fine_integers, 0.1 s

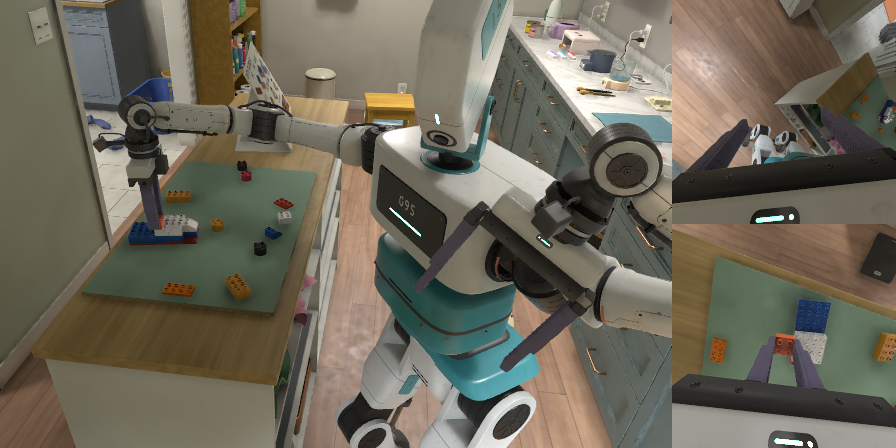R 508 -471 99, -1 2 -100, -40 -92 -1, 30. L 250 285 322, 35 -25 -90, 40 -83 39, 128. Base. Camera 637 645 770, -40 -74 -53, -89 45 4
50758,-47139,9857,-30607,6383,205,3026,24979,28491,32172,26862,6759,4038,12800,0,0,0

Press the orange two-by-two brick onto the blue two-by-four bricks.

51397,-51409,10057,-30753,5994,43,2026,24990,28483,32168,26866,6758,4032,12800,0,1,0
